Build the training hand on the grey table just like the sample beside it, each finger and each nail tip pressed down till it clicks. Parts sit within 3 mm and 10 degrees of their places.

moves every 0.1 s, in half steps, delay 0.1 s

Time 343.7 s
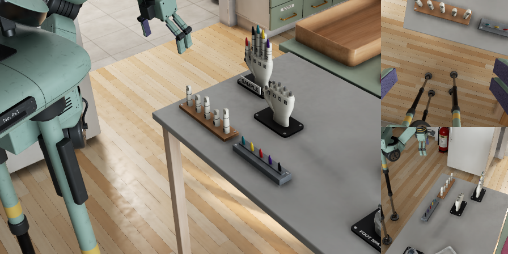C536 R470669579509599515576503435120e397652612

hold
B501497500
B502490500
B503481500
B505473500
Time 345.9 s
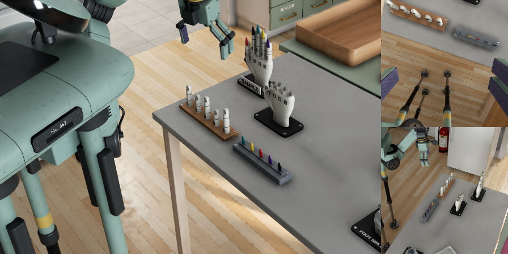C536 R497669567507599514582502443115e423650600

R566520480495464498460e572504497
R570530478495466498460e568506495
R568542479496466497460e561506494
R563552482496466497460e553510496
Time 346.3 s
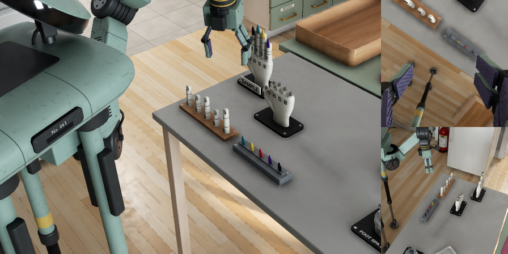C536 R510674563504599512594500467080e439651599

R557562483495464498460e556528506
R549568485495466498460e549536510
R541574487495466498462e532528508
R533576489496464497500e521524509
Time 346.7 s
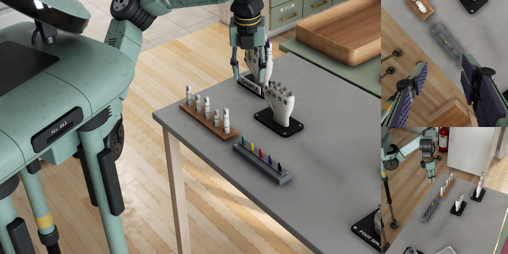C536 R523686559501600509600500492044e450656599

R525578491495464498500e524544519
R519582494495466498500e521552522
R516582496495466498500e511542519
R510578497495464498500e501528515
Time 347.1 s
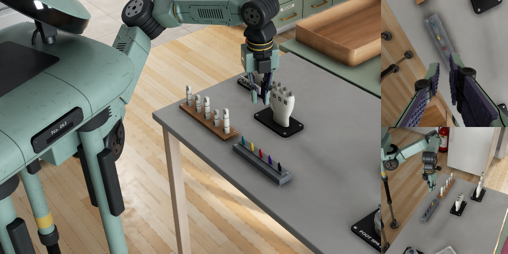C536 R528703557500600506598499518015e456664602

R505564497495464498500e496522514
R502554499495466498500
R502540499495466498500
R502524499496468497500
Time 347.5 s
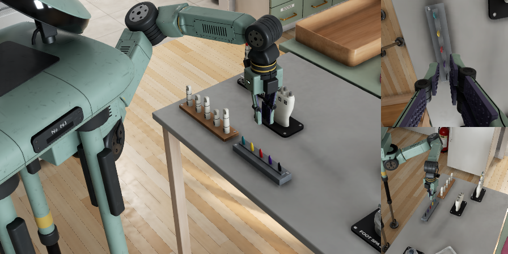C536 R530718556499600502590500543015e456669605

R500512500497478499500
hold
hold
hold
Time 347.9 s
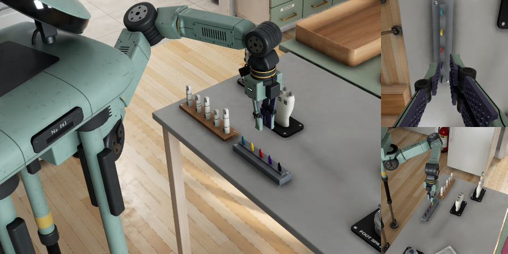C536 R530721556500600500582500557015e455669605

R499516498
R498536496
R499556494
R500564491
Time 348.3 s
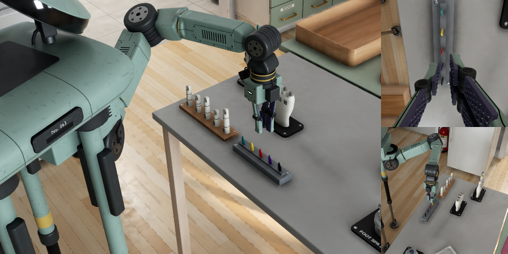C536 R530725556500600500582500557015e455670606

R498566492
R498560496e508532510
R499546498e505526509
R500532500
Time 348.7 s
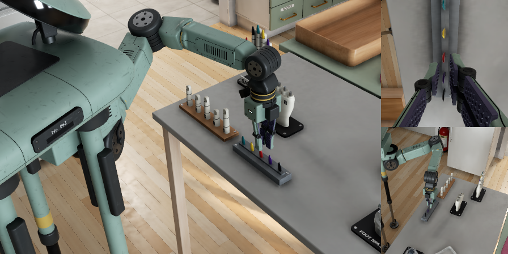C536 R530738555500600500582500557015e456676608

R500514500
R500504500
hold
R500500500500500500485
hold
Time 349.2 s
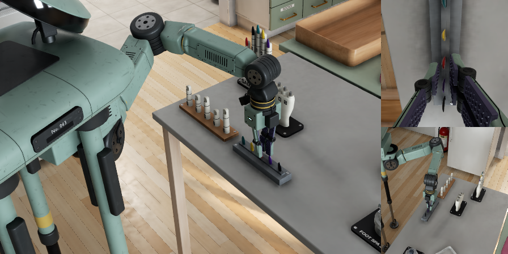C536 R530743555500600500582500557015e457678608

hold
hold
hold
hold
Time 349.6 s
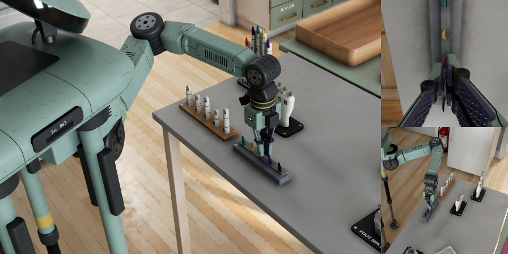C536 R530743555500600500582500557003e457678608

hold
hold
hold
hold
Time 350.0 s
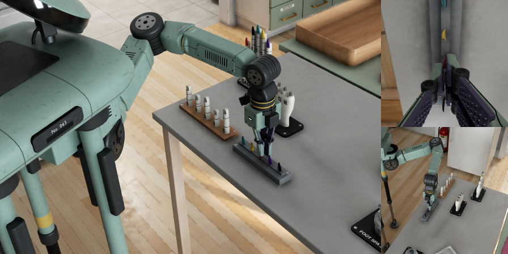C536 R530743555500600500582500557002e457678608

R500478500
R499456503
R490438515
R479432532
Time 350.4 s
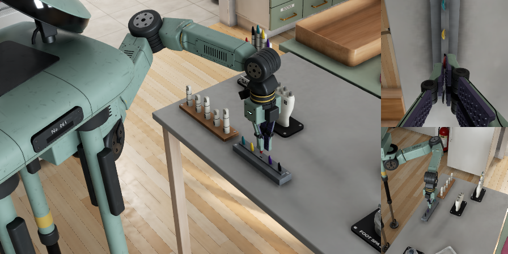C536 R529737555500600500582500557002e456676608

R465434553
R456442570e429492516
R450454580499500503500e423502517
R447464582e424506514
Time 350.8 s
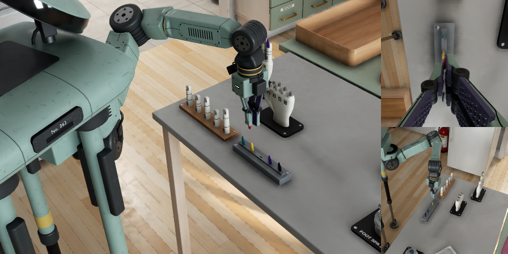C536 R521723567500600500582500557002e444671610

R444474585
R443482588499500503500
R443494588
R444504585
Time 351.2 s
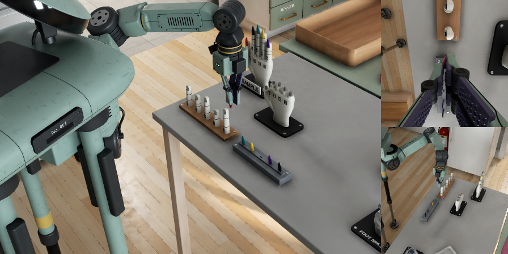C536 R509718586499600498582502557002e427673612

R452522572501500502500
R464538556e458534507
R481542531
R493534513
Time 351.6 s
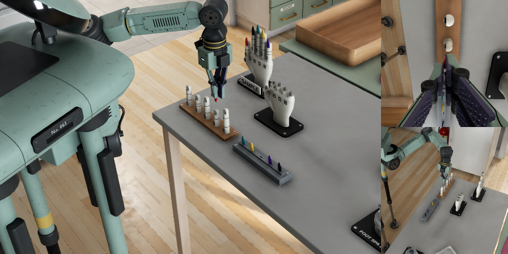C536 R500723599498600498582502557002e414679614

R500520500
hold
hold
hold
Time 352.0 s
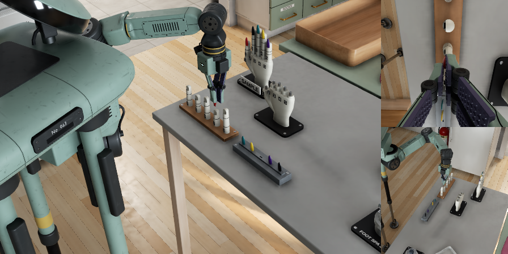C536 R500727600498600499582502557002e413681614

R500504500
R498508501
R497512499
R497510499
R500506500
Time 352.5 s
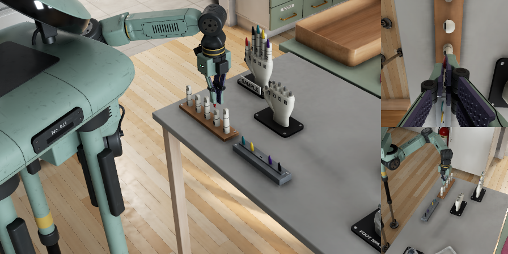C536 R500728600498600499582502557002e413682614

hold
hold
hold
R500502500
R500506500
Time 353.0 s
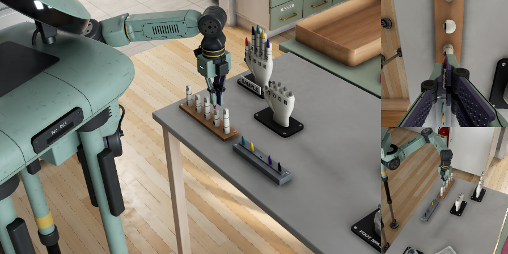C536 R500729600498600499582502557002e413682614

R500510500
R500512500
R500512500
R500512500
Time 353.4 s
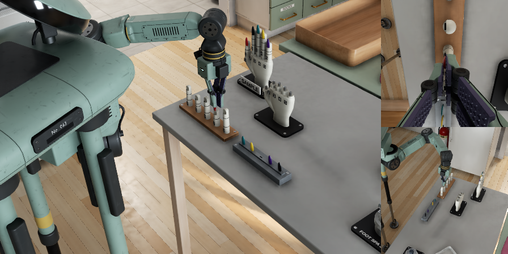C536 R500731600498600499582502557002e412683615

R500512500
R500512500
R500510500
R500510500
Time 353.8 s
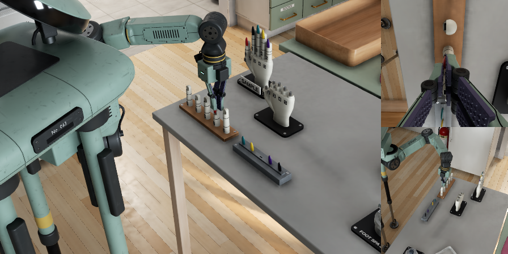C536 R500734600498600499582502557002e412684615

R500512500
R500512500
R500512500
R500512500
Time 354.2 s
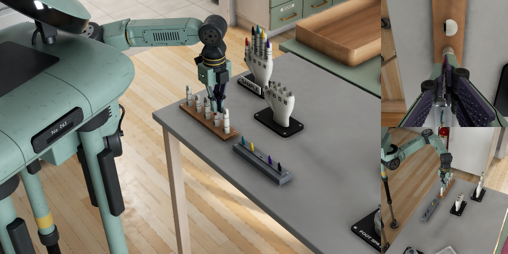C536 R500736600498600499582502557002e412685615

R500518500
R500520500
R501502502
hold
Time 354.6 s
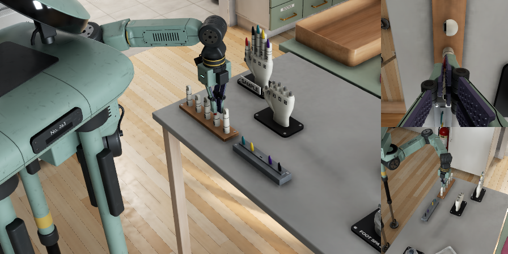C536 R500736600498600499582502557002e412685615

R500502500
hold
hold
hold
R500498500500500500525
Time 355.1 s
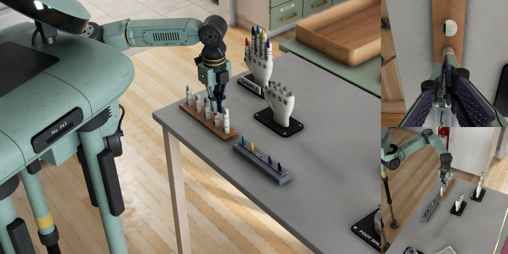C536 R500736600498600499582502557002e412685615

R500496500
R500494500
hold
hold
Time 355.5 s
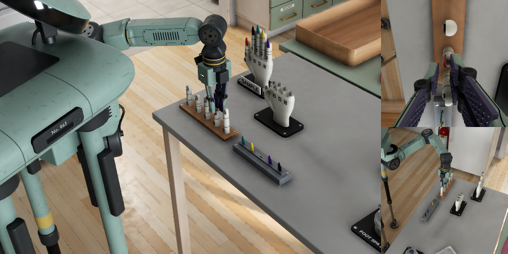C536 R500736600498600499582502557016e412685615

hold
hold
hold
R499506507
R499514514501500497500
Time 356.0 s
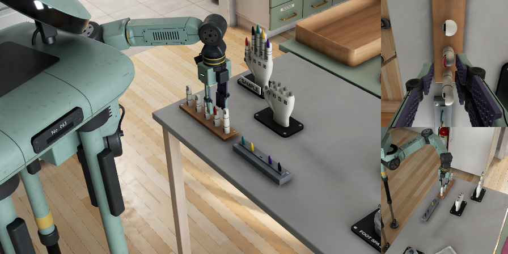C536 R500735600498600499582502557031e412684615

R499524514
R499530507502500499495
R501528502502500499500
R501522497
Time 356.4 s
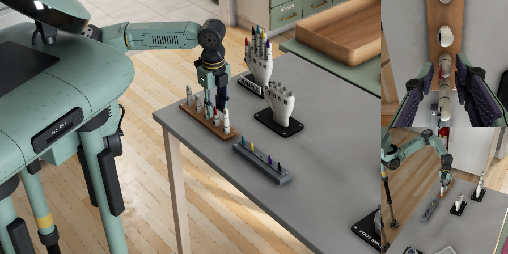C536 R500740602499600500582501557029e411687615

R499514498
R500508500
hold
hold
